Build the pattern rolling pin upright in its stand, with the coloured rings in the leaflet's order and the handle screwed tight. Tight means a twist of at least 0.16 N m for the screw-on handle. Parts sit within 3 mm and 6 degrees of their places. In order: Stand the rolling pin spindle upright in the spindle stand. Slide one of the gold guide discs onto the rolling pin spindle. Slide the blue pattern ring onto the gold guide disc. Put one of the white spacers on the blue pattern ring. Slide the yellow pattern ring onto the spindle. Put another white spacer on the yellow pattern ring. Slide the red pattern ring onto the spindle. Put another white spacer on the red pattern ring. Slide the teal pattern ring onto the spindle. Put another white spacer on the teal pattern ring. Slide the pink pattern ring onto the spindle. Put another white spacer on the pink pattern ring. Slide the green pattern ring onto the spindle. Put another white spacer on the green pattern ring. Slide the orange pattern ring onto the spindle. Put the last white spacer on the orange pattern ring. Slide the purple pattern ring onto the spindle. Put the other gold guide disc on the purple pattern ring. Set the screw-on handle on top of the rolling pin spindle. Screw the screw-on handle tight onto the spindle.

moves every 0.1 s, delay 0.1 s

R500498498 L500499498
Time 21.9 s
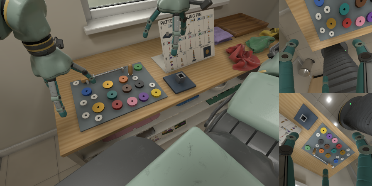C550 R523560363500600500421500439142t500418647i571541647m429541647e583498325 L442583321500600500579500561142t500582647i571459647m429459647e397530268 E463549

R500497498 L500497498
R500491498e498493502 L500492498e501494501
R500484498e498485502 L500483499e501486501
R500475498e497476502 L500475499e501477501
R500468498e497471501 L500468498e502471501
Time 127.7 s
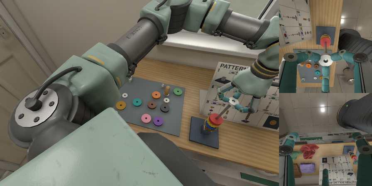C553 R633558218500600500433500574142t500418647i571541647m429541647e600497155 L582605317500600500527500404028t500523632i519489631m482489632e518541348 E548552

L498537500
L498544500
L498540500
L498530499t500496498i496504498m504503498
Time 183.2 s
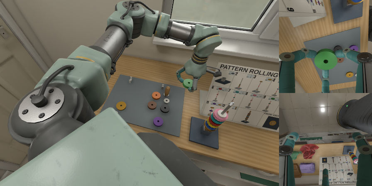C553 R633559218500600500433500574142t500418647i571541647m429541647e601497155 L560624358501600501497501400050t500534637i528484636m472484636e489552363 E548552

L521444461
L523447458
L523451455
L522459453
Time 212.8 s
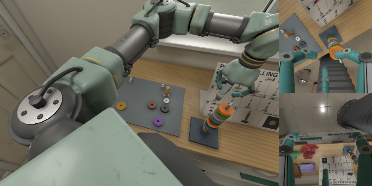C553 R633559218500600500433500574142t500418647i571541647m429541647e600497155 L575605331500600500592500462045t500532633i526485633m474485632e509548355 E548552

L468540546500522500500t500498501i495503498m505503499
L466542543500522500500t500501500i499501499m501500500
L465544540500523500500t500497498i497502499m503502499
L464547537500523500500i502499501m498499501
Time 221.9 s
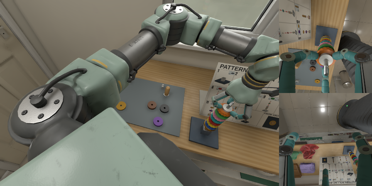C553 R633559218500600500433500574142t500418647i571541647m429541647e600497155 L582613317500600500536500407045t500530634i527485635m474485635e519548349 E548552

L467483507
L451489512t500504503
L439499514t500501501
L436513515
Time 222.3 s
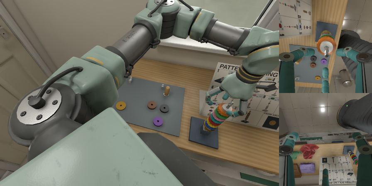C553 R633559218500600500433500574142t500418647i571541647m429541647e600497155 L574609319500600500536500407061t500538640i533481641m466480641e512545353 E548552

L437527514t500499499
L441538512
L444544512t500501500
L447548511
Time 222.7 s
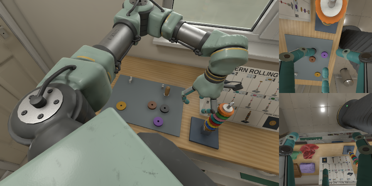C553 R633559218500600500433500574142t500418647i571541647m429541647e601497155 L552617324500600500536500407061t500537640i533481641m466480641e491552362 E548552

L449550511
L452553510
L456556509
L462559508
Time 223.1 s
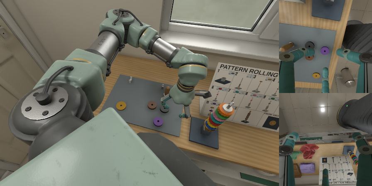C553 R633559218500600500433500574142t500418647i571541647m429541647e601497155 L536634328500600500536500407062t500539641i533481641m466480641e475562365 E548552

L468561506
L476557505
L483551503
L490539502
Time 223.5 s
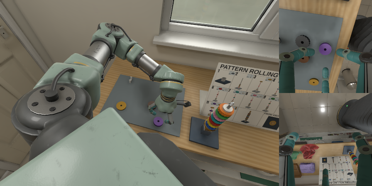C553 R634559218500600500433500574142t500418647i571541647m429541647e601497155 L526652330500600500536500407062t500539641i533481641m466480641e469570364 E548552

L494529500
L497516499
hold
hold
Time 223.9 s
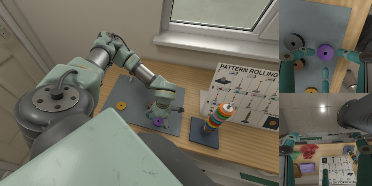C553 R634559218500600500433500574142t500418647i571541647m429541647e601497155 L524664330500600500536500407062t500539641i533481641m466480641e468577362 E548552

L499499500
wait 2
L499505500
L499511499
L499516499
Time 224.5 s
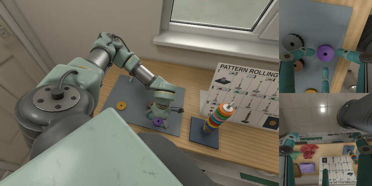C553 R634559218500600500433500574142t500418647i571541647m429541647e601497155 L524665331500600500536500407062t500539641i533481641m466480641e468578362 E548552

L499515499t500498498i498501496m503502496
L500512500t500497499i498501499m502502499
L499509500t500495499i494503499m506503499
L499506500t500498497i498501496m502501496
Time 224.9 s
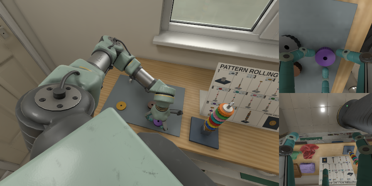C553 R634559218500600500433500574142t500418647i571541647m429541647e601497155 L524670330500600500536500407057t500536639i532482639m468482639e468581361 E548552

L499504500t500498498i499501499m501500499
Lt500499501i497502499m503502499
Lt500497501i494504499m506504499
L499500500t500495499i492505496m508505496
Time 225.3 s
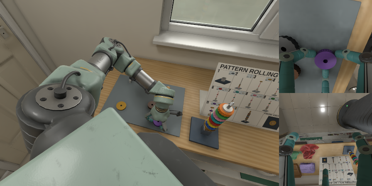C553 R634559218500600500433500574142t500418647i571541647m429541647e601497155 L524671330500600500536500407051t500534638i529483637m471483637e468582361 E548552

hold
Lt500495497
Li494502497
Lm506503497
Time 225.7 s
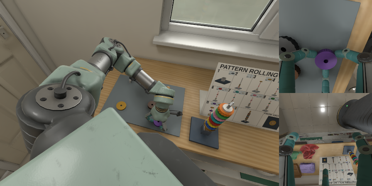C553 R634559218500600500433500574142t500418647i571541647m429541647e601497155 L524672331500600500536500407049t500533637i528485636m472485636e468582361 E548552

hold
hold
L499493499
L500486499
L502473499
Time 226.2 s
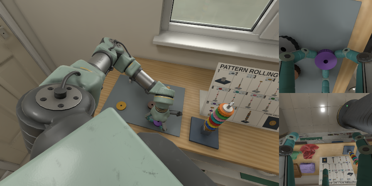C553 R634559218500600500433500574142t500418647i571541647m429541647e601497155 L524671330500600500536500407049t500533637i528484636m472484636e468581361 E548552

L505462499
L512451497
L519444495
L526440493
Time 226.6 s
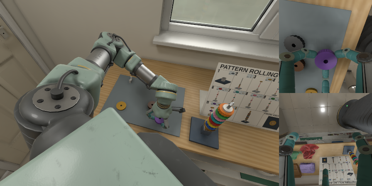C553 R634559218500600500433500574142t500418647i571541647m429541647e601497155 L526659330500600500536500407049t500533637i528484636m472484636e470573363 E548552

L528438492
L529437492
L530436491
L530436491
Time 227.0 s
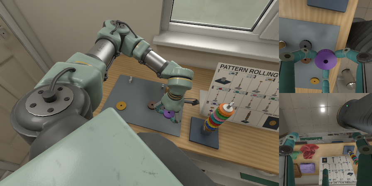C553 R634559218500600500433500574142t500418647i571541647m429541647e601497155 L536639328500600500536500407049t500533637i528484636m472484636e479562364 E548552

L530436492
L531437492
L532438491
L536441490
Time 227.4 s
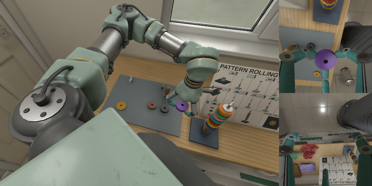C553 R633559218500600500433500574142t500418647i571541647m429541647e601497155 L546618325500600500536500407049t500533637i528484636m472484636e489550363 E548552

L540445489
L544454489e541473482
L546462488e542479480
L546473488e543487478
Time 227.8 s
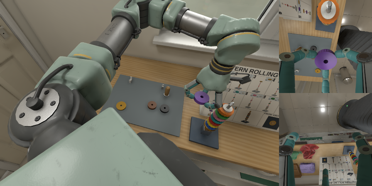C553 R633559218500600500433500574142t500418647i571541647m429541647e600497155 L558602322500600500536500407049t500533637i528484636m472484636e498541359 E548552

L545480488
L537489490
L527494493
L514498496501500499500t500495498i495503498m505503498
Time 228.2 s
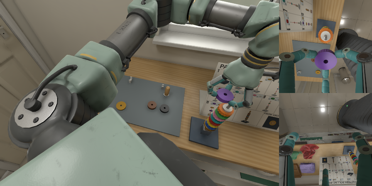C553 R633559218500600500433500574142t500418647i571541647m429541647e600497155 L574595318499600500536500407049t500533637i528484636m472484636e513537351 E548552

hold
L500499500
hold
hold
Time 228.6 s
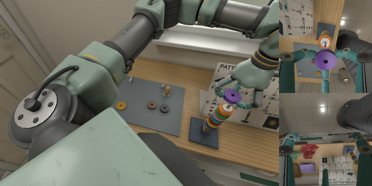C553 R633559218500600500433500574142t500418647i571541647m429541647e600497155 L577595318500600501536501407049t500533637i528485636m472484636e514536350 E548552

hold
L502501500
L506504499
L511509499
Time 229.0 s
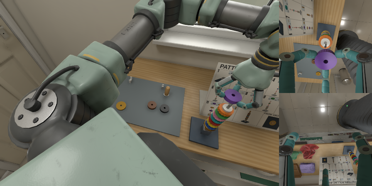C553 R633559218500600500433500574142t500418647i571541647m429541647e600497155 L578595318500600501536501407049t500533637i528485636m472484636e515537350 E548552

L513512499
L511514499
L506515499
L501516500
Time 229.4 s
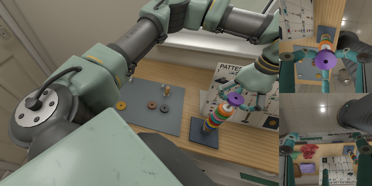C553 R633559218500600500433500574142t500418647i571541647m429541647e600497155 L582600317500600501536501407049t500533637i528485636m472484636e518540348 E548552

L499516500
L498517500
L498518500
L498517500
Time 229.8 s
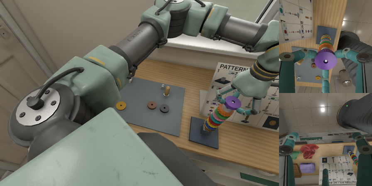C553 R633559218500600500433500574142t500418647i571541647m429541647e600497155 L583606317500600501536501407049t500533637i528485636m472484636e519543348 E548552

L499515500t500495497i496502499m504502499
L499509500t500499500i499501500m501501500
Lt500501501i501500501m499500501
Lt500503504i502499503m498499503
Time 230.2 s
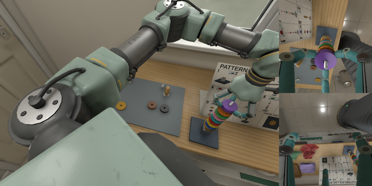C553 R633559218500600500433500574142t500418647i571541647m429541647e600497155 L583610317500600501536501407050t500534637i529484636m471484636e519546348 E548552

Lt500503503i502499503m498499503
hold
hold
Lt500501500i501499500m499499500
hold
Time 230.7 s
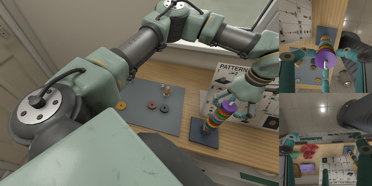C553 R633559218500600500433500574142t500418647i571541647m429541647e600497155 L583610317500600501536501407055t500537640i531483639m469483639e519546348 E548552

Lt500501499i501498500m498499500
Li501499500m499499500
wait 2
L498493500
L498485500
L496472500
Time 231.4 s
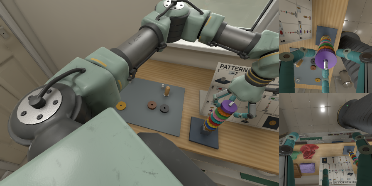C553 R633559218500600500433500574142t500418647i571541647m429541647e600497155 L583610317500600501536501407058t500538639i532482639m468482639e519546348 E548552

L493465501t500499499
L483472505i500500499m500500499
L471487510
L457507515
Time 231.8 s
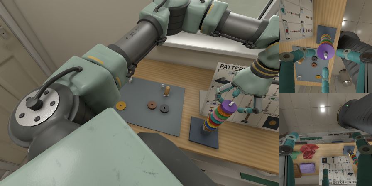C553 R633559218500600500433500574142t500418647i571541647m429541647e600497155 L580600318500600501536501407058t500537638i532482639m468482639e515539350 E548552

L448519518i500500499
L441528520e450524528
L439531521e446524526
L438532521e443523523
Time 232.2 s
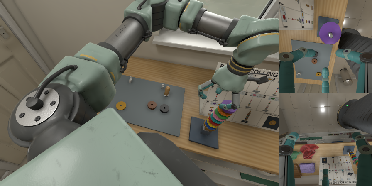C553 R633559218500600500433500574142t500418647i571541647m429541647e600497155 L563607324500600501536501407058t500537638i532482638m468482638e499545359 E548552

L438532521e442522519
L438531521e439521516
L438531521e437519512
L437532521
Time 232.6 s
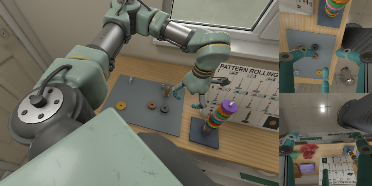C553 R633559218500600500433500574142t500418647i571541647m429541647e600497155 L544617331501600501536500407058t500537638i532482638m468482638e479552365 E548552

L438532521
L438532520
L438532520
L438531520
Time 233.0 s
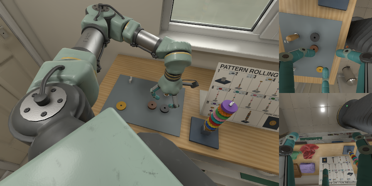C553 R634559218500600500433500574142t500418647i571541647m429541647e601497155 L524628338500600501536500407058t500537638i532482638m468482638e457557365 E548552

L438531520
L439531521
L439532521
L438532521499500500500
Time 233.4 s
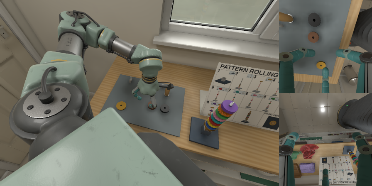C553 R634559218500600500433500574142t500418647i571541647m429541647e601497155 L504639345500600500536500407058t500537638i532482638m468482638e436560360 E548552

L438532520
L440533520
L444534518
L453534516
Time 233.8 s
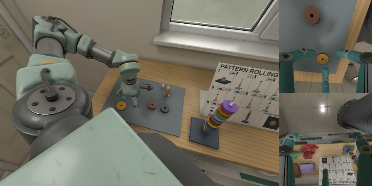C553 R634559218500600500433500574142t500418647i571541647m429541647e601497155 L484650352500600499536499407058t500537638i532482638m468482638e419560352 E548552

L462533512
L475529508
L486523504
L494514501
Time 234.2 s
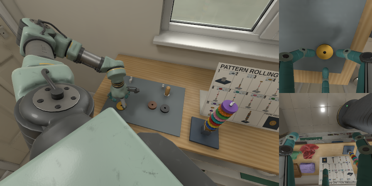C553 R634559218500600500433500574142t500418647i571541647m429541647e601497155 L472661356500600499536499407058t500537638i532482638m468482638e416560350 E548552

hold
hold
hold
hold
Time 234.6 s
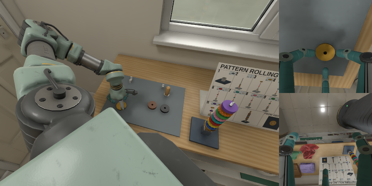C553 R634559218500600500433500574142t500418647i571541647m429541647e601497155 L471664356500600499536499407058t500537638i532482638m468482638e416561350 E548552

hold
hold
L501499499
hold
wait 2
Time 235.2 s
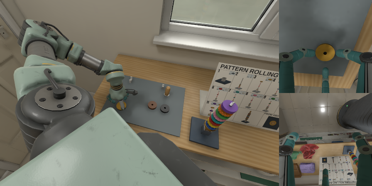C553 R634559218500600500433500574142t500418647i571541647m429541647e601497155 L471664356500600499536499407058t500537638i532482638m468482638e417561350 E548552

hold
L500505499501500500500
L500512499
L500516499
L500515499t500498498i498501498m502501497
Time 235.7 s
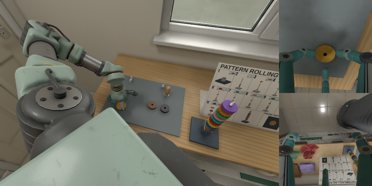C553 R634559218500600500433500574142t500418647i571541647m429541647e601497155 L472667356500600500536500407058t500537638i532482638m468482638e418562351 E548552

L499511499t500497499i496502499m504502499
Lt500499499i497502496m503501496
L499503499t500497497i499501499m501501499
L500502499t500497499i496502498m504502498
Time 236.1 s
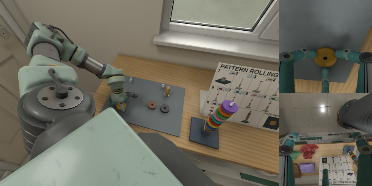C553 R634559218500600500433500574142t500418647i571541647m429541647e601497155 L471671356500600500536500407051t500534636i529484635m472483635e419564352 E548552

Lt500493497i491505496m509505496
Lt500494499
Lt500498500i496503498m504503498
hold
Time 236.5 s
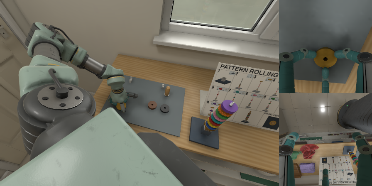C553 R634559218500600500433500574142t500418647i571541647m429541647e601497155 L472671356500600500536500407050t500533635i528483635m472484635e420564352 E548552

hold
L499494499
L500486499
L505473497
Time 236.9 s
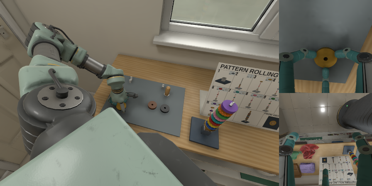C553 R634559218500600500433500574142t500418647i571541647m429541647e601497155 L471670356500600500536500407050t500533636i528484635m471484635e420564352 E548552

L513462494t500496498i495503498m506502498
L527455489t500495498
L540453484i494504498m507503498e518494511
L550453481t500494498i493505497m508504497
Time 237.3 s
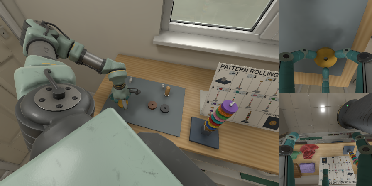C553 R634558218500600500433500574142t500418647i571541647m429541647e601497155 L477659354500600500536500407050t500533636i528484635m472484635e418561351 E548552

L554453480500500501500i492506497m509504497
L554453480t500493497i491506496m510505496
L554453479
L554453479t500491496i490507495m511505495
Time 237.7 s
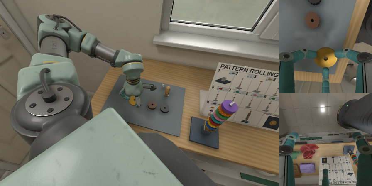C553 R634558218500600500433500574142t500418647i571541647m429541647e601497155 L494643348500600500536501407049t500533636i528484635m472484635e428559357 E548552

L554453479t500490496i489507495m512506495
L554453479i488508494m513506494
L554453479t500489495m514507494
L554453479
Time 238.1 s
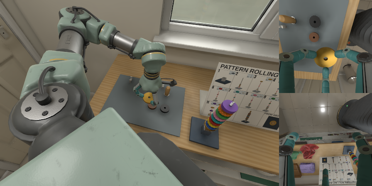C553 R634558218500600500433500574142t500418647i571541647m429541647e601497155 L512628341500600500536501407049t500533636i528484635m472484635e445556363 E548552

L554453479
L554453479
L553454479
L554455479
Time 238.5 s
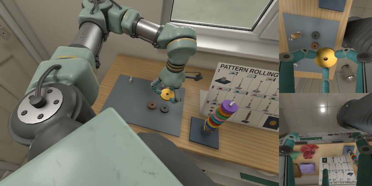C553 R634558218500600500433500574142t500418647i571541647m429541647e601497155 L533611334499600500536501407049t500533636i528484635m472484635e470548365 E548552

L555456479
L557459478
L558463478
L557469478
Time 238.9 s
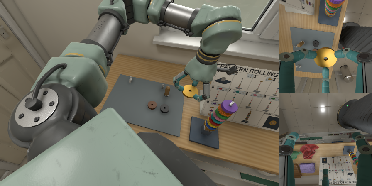C553 R633558218500600500433500574142t500418647i571541647m429541647e600497155 L552598327499600500536501407049t500533636i528484635m472484635e490539361 E548552

L555475478
L553482479i488510494m514506493
L549488481
L540493485
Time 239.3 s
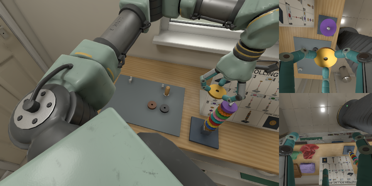C553 R633559218500600500433500574142t500418647i571541647m429541647e600497155 L570591320499600500536501407049t500533636i528484635m472484635e508534353 E548552

L528496489
L515498494
hold
hold
